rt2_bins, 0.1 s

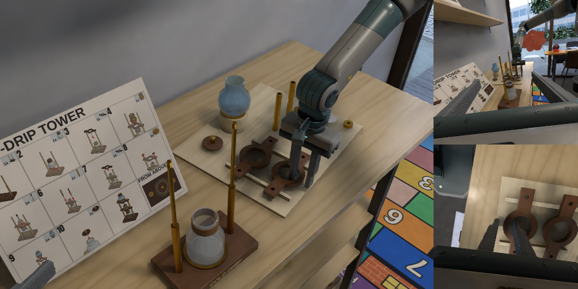R 488 -240 834, 0 0 -100, 100 0 0, 34. L 484 358 1112, 19 -98 -10, -98 -19 0, 128. Camera 189 480 1611, 46 -59 -67, -78 -62 1

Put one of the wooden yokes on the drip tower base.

0 128 128 128 128 128 128 255 128 128 128 128 128 128 0
